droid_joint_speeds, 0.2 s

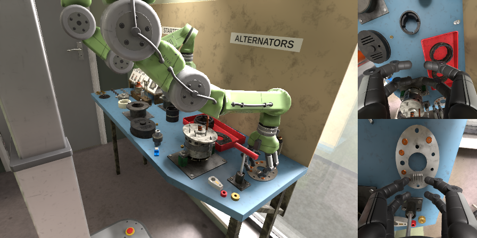R joints 13 -4 37 50 149 100 -140, 481 -291 37, 0 0 -100, 11 -99 0, 30, tips 19 -24 147, 18 23 147, -18 23 147, -18 -23 147. L joints -7 -7 40 80 120 148 -73, 474 145 195, 0 0 -100, 94 -34 0, 21, tips 18 19 130, 18 -18 130, -18 -18 130, -18 17 130. Torso joints 843. Base. Camera -97 -591 500, 54 72 -43, 81 -58 4

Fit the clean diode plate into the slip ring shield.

[0.00, 0.12, -0.16, -0.11, 0.08, -0.19, 0.08, 0.76, 0.000, 0.000, 0.000, 0.000, 0.000, 0.000, 0.000, 0.000, 0.000, 0.000, 0.000, 0.000, 0.00, 0.00, 0.00, 0.00, 0.00, 0.00, 0.00, 0.82, 0.000, 0.000, 0.000, 0.000, 0.000, 0.000, 0.000, 0.000, 0.000, 0.000, 0.000, 0.000, 0.000, 0.000, 0.000, 0.00]
